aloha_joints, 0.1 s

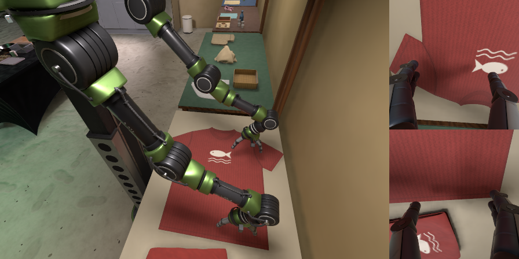R joints 12 23 53 -9 -115 -13, 509 -329 900, 0 0 -100, 100 0 0, 126, tips 0 -75 146, 12 74 147, -12 74 147. L joints -14 37 33 9 -109 14, 562 81 922, 0 0 -100, -100 0 0, 126, tips 0 75 145, 12 -74 147, -12 -74 147. Torso joints 834. Base. Camera 410 -588 1748, -14 68 -72, 99 15 -5
[-0.247, 0.644, 0.584, 0.166, -1.905, 0.246, 1.00, 0.000, 0.075, 0.145, 0.012, -0.074, 0.147, -0.012, -0.074, 0.147, 0.213, 0.407, 0.917, -0.149, -2.005, -0.228, 1.00, 0.000, -0.075, 0.146, 0.012, 0.074, 0.147, -0.012, 0.074, 0.147, 0.834, 0.000, 0.000, 0.000]

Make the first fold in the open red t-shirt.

[-0.244, 0.627, 0.618, 0.166, -1.921, 0.246, 1.00, 0.000, 0.075, 0.145, 0.012, -0.074, 0.147, -0.012, -0.074, 0.147, 0.210, 0.396, 0.939, -0.149, -2.014, -0.226, 1.00, 0.000, -0.075, 0.146, 0.012, 0.074, 0.147, -0.012, 0.074, 0.147, 0.834, 0.022, -0.013, -0.014]
